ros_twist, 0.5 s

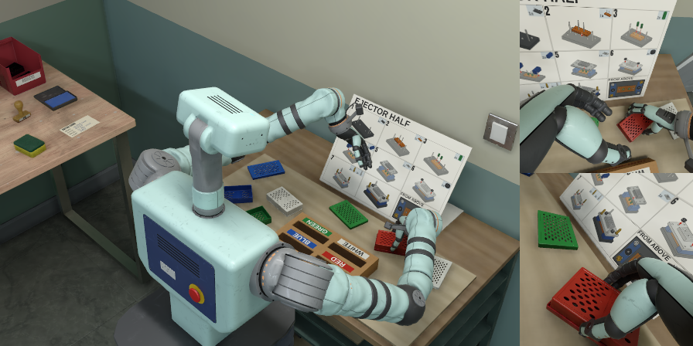R 578 -119 34, -15 27 -95, 87 50 0, 56, tips 13 6 105, 17 74 105, 3 74 105. L 573 6 243, -33 -71 -62, -79 -15 59, 46, tips 13 -10 105, 18 -68 105, 4 -69 105. Base. Camera -638 -813 1353, 55 56 -62, 70 -71 -2

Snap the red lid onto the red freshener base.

right_twist: {linear: {x: -0.002, y: 0.001, z: -0.021}, angular: {x: 0.00, y: 0.00, z: 0.00}}
right_gripper: {position: 0.041}
right_thumb: {thumb_x: 0.000, thumb_y: 0.000, thumb_z: 0.000}
right_index: {index_x: 0.000, index_y: 0.000, index_z: 0.000}
right_middle: {middle_x: 0.000, middle_y: 0.000, middle_z: 0.000}
left_twist: {linear: {x: -0.001, y: 0.000, z: 0.001}, angular: {x: 0.00, y: 0.00, z: 0.00}}
left_gripper: {position: 0.046}
left_thumb: {thumb_x: 0.000, thumb_y: 0.000, thumb_z: 0.000}
left_index: {index_x: 0.000, index_y: 0.000, index_z: 0.000}
left_middle: {middle_x: 0.000, middle_y: 0.000, middle_z: 0.000}
cmd_vel: {linear: {x: 0.000, y: 0.000}, angular: {z: 0.000}}
